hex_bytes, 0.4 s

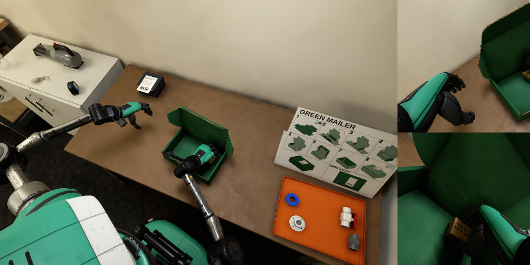R -36 986 414, 21 97 15, 54 -24 81, 44, tips 14 18 124, 21 77 125, 4 77 125, -13 73 122, -28 72 109. L -305 831 530, 24 97 -1, -53 12 -84, 63, tips 15 -8 124, 21 -86 125, 4 -86 125, -13 -86 122, -27 -88 109. Base. Camera 1027, -6 87 48, 100 7 0

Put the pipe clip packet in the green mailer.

80B7E9883800800800B177EE68B89980C8D583F7F287D81D7FB84481780080080080080080080080080057D800800800800800800800800800800800800800800800800800800
